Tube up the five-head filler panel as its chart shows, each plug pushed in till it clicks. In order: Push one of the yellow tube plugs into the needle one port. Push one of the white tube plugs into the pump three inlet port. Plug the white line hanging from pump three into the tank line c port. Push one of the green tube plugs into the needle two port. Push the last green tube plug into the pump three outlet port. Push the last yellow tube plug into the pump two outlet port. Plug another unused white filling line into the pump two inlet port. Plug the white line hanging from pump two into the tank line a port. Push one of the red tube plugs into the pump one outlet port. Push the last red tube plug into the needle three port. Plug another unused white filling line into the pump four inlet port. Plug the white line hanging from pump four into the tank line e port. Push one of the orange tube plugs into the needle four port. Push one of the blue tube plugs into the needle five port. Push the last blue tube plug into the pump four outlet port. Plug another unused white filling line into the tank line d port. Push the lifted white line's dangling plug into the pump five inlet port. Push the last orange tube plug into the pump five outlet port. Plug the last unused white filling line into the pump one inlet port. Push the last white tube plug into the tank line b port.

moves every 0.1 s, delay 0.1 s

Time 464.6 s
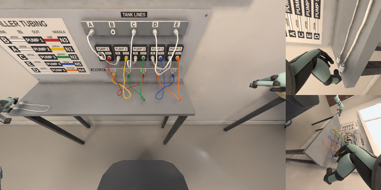C550 R600560307511588546403499525025t513513591i513566591m505537562e634565229 L306623326442579518495519402012t514478591i515444591m505463562e378594244 E500543

L500512499
L501508499
L501504499
L500502499
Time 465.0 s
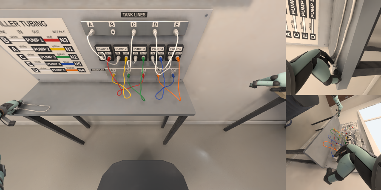C550 R600560307511588546403499525025t513513591i513566591m505537562e634565229 L305627327442579519493519402012t513477590i515444591m505463562e379595245 E500543

hold
hold
Lt502498501i500502501
Lt502496500i500505500
Lt502496501
